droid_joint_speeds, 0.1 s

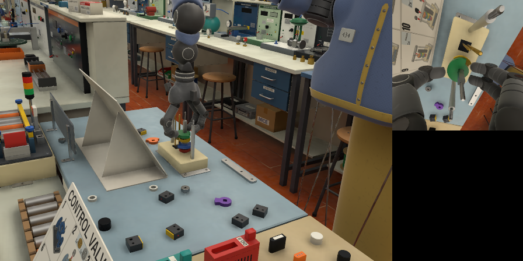R joints 113 36 -127 117 -62 6 -27, 672 -199 107, 0 0 -100, -97 -24 0, 48, tips 0 -36 159, 15 35 160, -15 34 160. Torso joints 693. Base. Camera 1208 801 567, -47 -80 -37, -87 49 3

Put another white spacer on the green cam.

[0.10, 0.03, 0.06, 0.04, -0.08, 0.10, 0.02, 0.68, 0.000, 0.000, 0.000, 0.000, 0.000, 0.000, 0.000, 0.000, 0.000, 0.000, 0.000, 0.000, 0.00]
